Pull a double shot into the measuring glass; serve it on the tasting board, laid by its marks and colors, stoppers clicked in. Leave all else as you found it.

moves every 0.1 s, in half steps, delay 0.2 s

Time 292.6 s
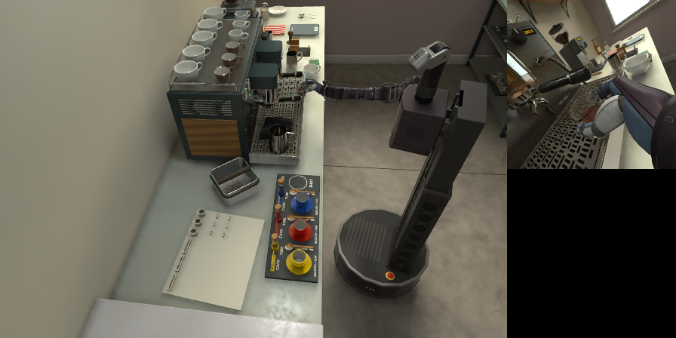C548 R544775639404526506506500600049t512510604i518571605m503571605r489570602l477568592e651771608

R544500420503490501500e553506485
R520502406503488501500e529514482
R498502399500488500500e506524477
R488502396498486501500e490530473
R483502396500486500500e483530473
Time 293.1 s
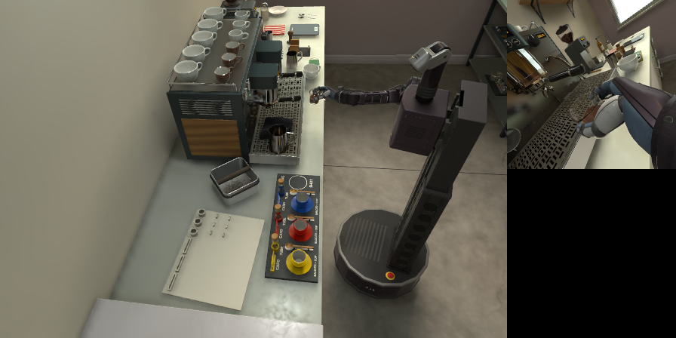C548 R554776618403526498497499600049t512510604i518571605m503571605r489570602l477568592e663775603

R483504396500486500500e480532470
R484502398500486500500e478534467
R483502396500484500500e476534463
R483502396500484500500e474534459
R483502396500486500500e473534458
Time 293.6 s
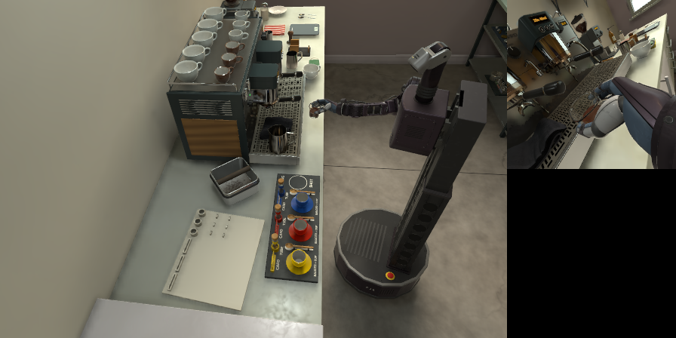C548 R550777591405526485485500599049t512510604i518571605m503571605r489570602l477568592e657784594

R483502396500486500500e469532455
R484502398500486500500e470530452
R484502398500486500500e471526450
R484504398500486500500e470524448
R484504398500486500500e471522445
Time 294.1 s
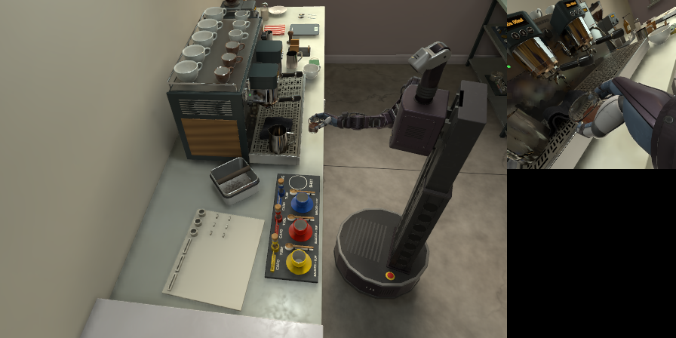C548 R546777563407526474473500596049t512510604i518571605m503571605r489570602l477568592e648792581

R484502398500486500500e470520443
R484502398500486500500e470516443
R484502398500486500500t502519497i499491500m501493499r501497500e467512447
R484504398500486500500e462508454
R484504398500486500500e464504453
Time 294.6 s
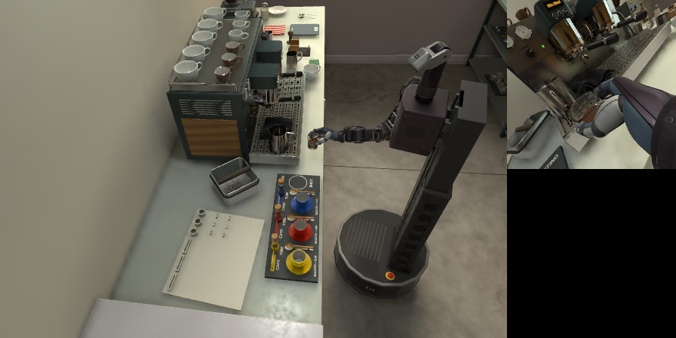C548 R542778536411526463461500592049t512510604i517571605m503571605r489570602l477568592e640797566

R482504403500486500500e469502451
R480506411500488500500e472500451
R475512418500488500500e469500455
R470516430500490500500e469498460
R464522445500492500500e464492474
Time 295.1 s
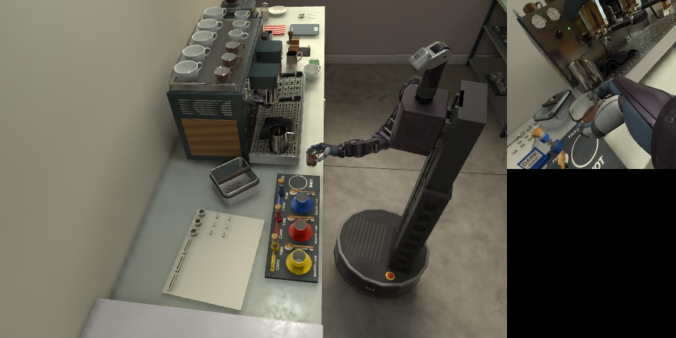C548 R537780511416526453451499587049t513510604i517571605m504571605r490569602l477568592e631797553

R460526458500494500500e451484497
R455530474e443478517
R453532489e441476525
R458530497e448476521
R463526499e458478515
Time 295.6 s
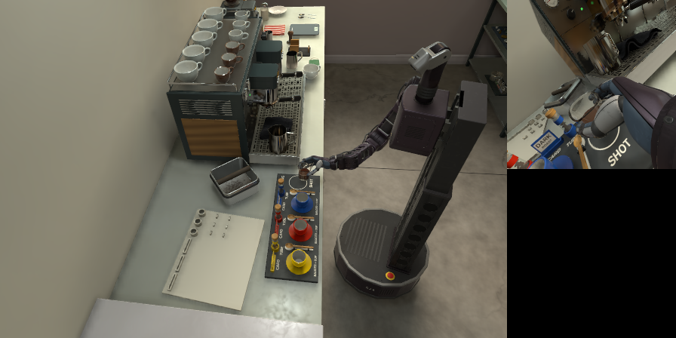C548 R526788501418525449447499585049t513510604i517571605m504571605r490569602l477568592e618793552

R479514500e475486509
R493504499e491496505
hold
hold
hold
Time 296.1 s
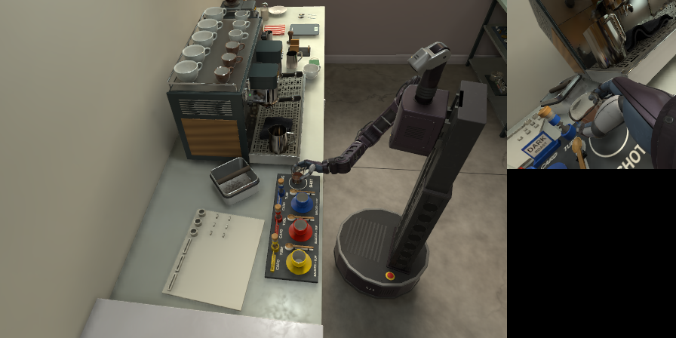C548 R521791501418526449447500585049t513510604i517571605m504571605r490569602l477568592e612790554

Rt500519497
hold
hold
hold
hold
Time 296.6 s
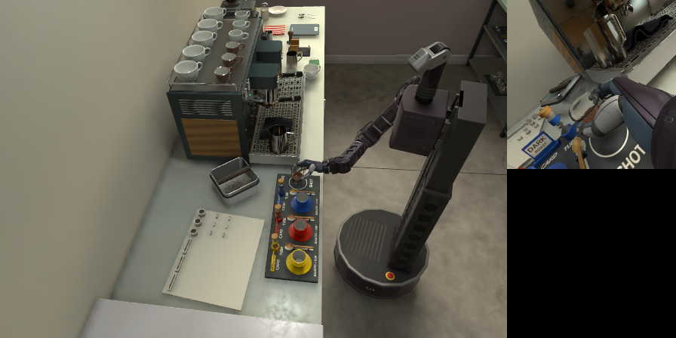C548 R521791501418526449447500585049t512510604i517571605m504571605r490570602l477568592e612790554

R500500500
hold
R500500500
hold
hold
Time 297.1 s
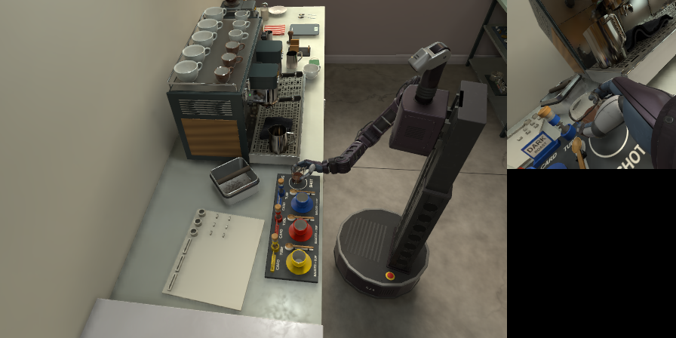C548 R521791501418526449447500585049t512510604i517571605m504571605r490570602l477568592e612790554

R502506499
R502514499e495496507
R502516499e490494512
R500514500e491494509
hold
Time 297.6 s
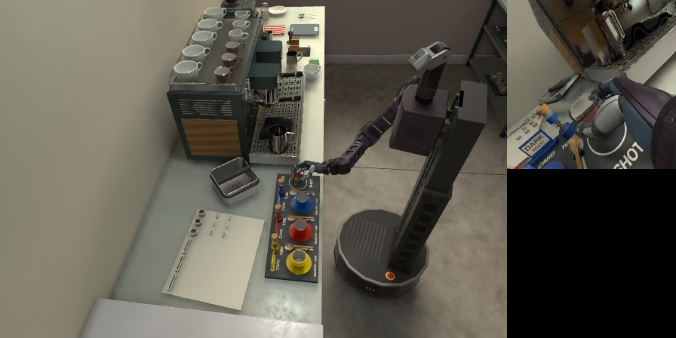C548 R521794501418526449447499585049t512510604i517571605m504571605r490570602l477568592e611790555

hold
hold
Rt500510499i500495500m500497500r500499500
Rt499500500i500500501m500499500r500499500
Rt500498500i500502500m500502500r500502500l500502500
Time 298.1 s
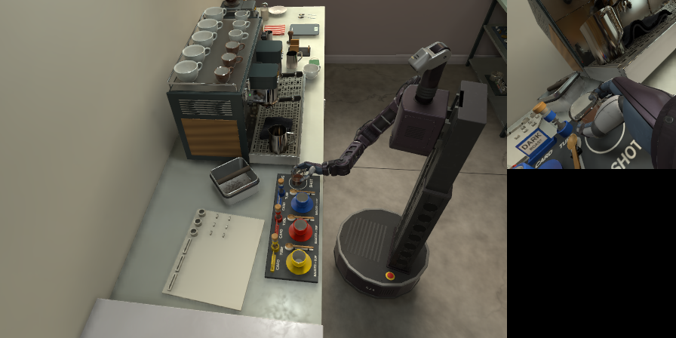C548 R521795501418526449447499585049t513509604i517572605m504571605r490570602l477568592e611789555

Rt500496500i500504500m500504500r500504500l500505500
Rt500489500i500511500m500511500r500511500l500511498
Rt500486500m500512500r500512500l500512497
R499502498t500490500m500508500r500510500
Ri500501499
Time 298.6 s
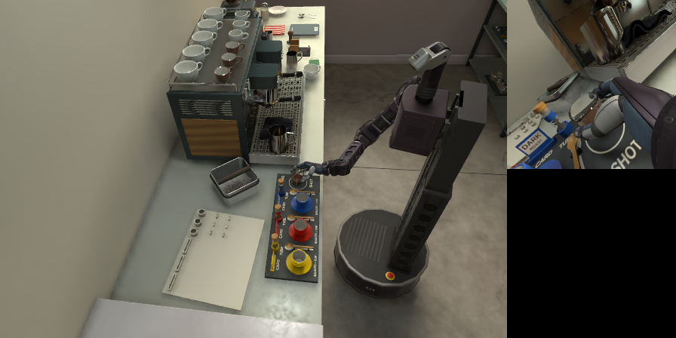C548 R521795501418526449447500585071t512498605i517582606m504581606r490579602l477578590e611789555

Rt500501500l500502499
hold
hold
Rl500502499
R513498507
R535494520l500501500
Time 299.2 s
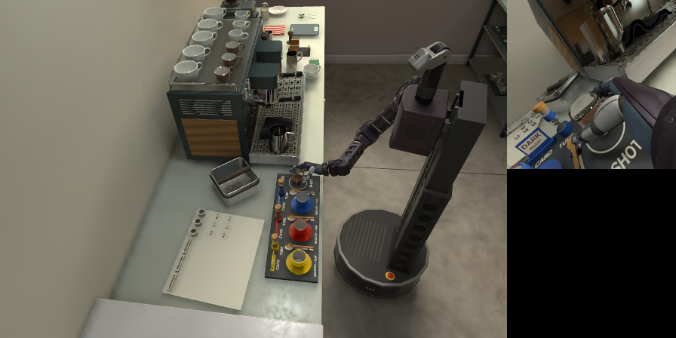C548 R521795501418526449447500585076t512495605i517583605m504584606r490584602l476583588e611789555

R556492534500498500500
R569486540501496497500e565522545
R570476538504488495500e559512555
R564460527508478489500e532492569
R553452515510470485500e504476575
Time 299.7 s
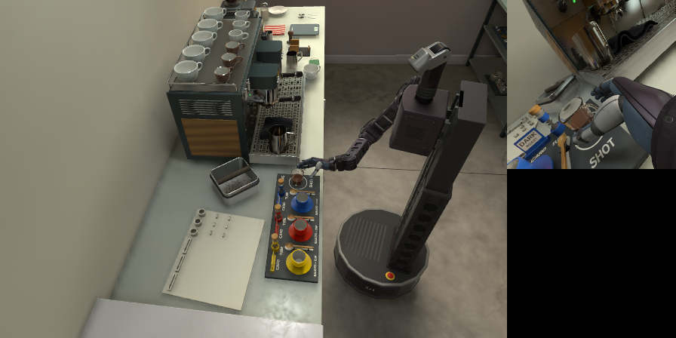C548 R533793509419527447445500584076t512495605i517583605m504584606r490584602l476584588e623793566

R542450507512466484500e486468571
R539450504512466484500e477460567
R538448503512466484500e470454563
R534454500510468485500e470454554
R525464500508474489500
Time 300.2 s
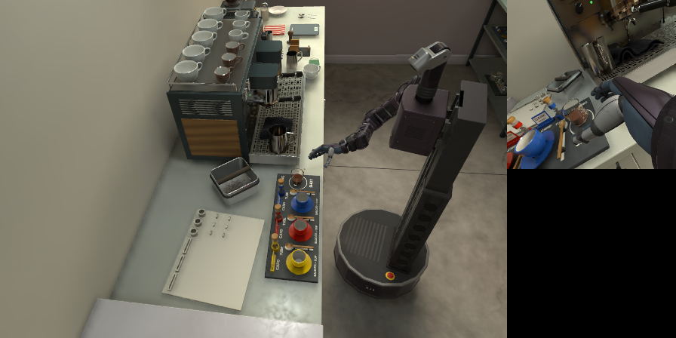C548 R547780512441542431425501566076t512495605i517583605m504584606r490584602l476584588e620784584

R516476500505484493500
hold
hold
hold
hold
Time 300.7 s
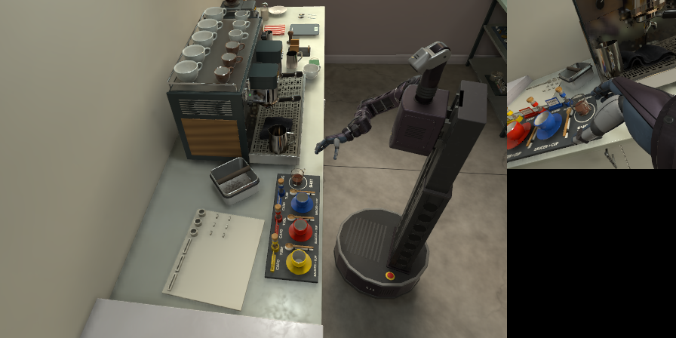C548 R552774512455550426415504553076t512495605i517583605m504584606r490584602l476584588e616779590

hold
R501500497
hold
hold
hold
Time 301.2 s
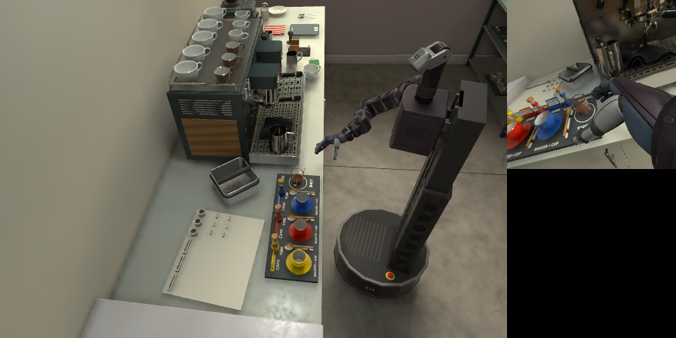C548 R552774512455550426415504553076t512495605i517583605m504584606r490584602l476584588e616779590

hold
hold
hold
hold
hold
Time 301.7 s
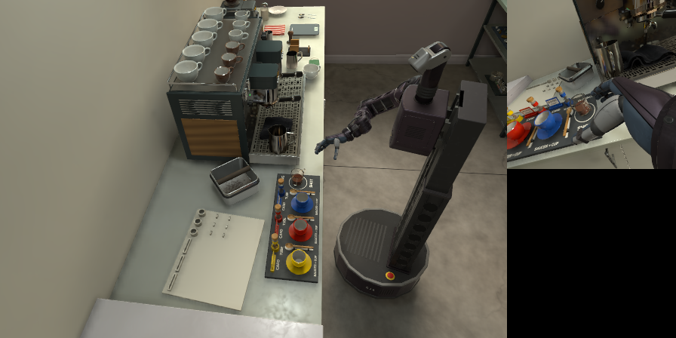C548 R553774512455550426415504553076t512495605i517583605m504584606r490584602l476584588e616779590

done
